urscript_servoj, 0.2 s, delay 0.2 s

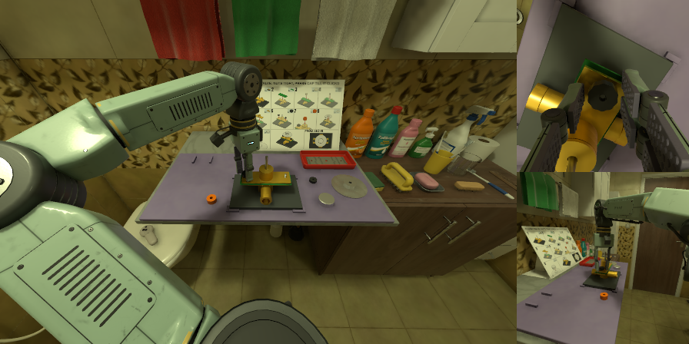R joints -73 118 73 109 58 96 -162, 635 72 103, 0 0 -100, 87 50 0, 34. Torso joints 604. Base. Camera 240 6 438, 76 6 -65, 7 -100 0
servoj([-1.2694, 2.0549, 1.2661, 1.9026, 1.0127, 1.6697, -2.8325])
rq_move(183)
set_torso([0.604])
set_base([0.000, 0.000, 0.0000])

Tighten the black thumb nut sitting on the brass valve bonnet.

servoj([-1.2650, 2.0384, 1.2560, 1.9048, 1.0243, 1.6832, -2.7819])
rq_move(234)
set_base([0.000, 0.000, 0.0001])
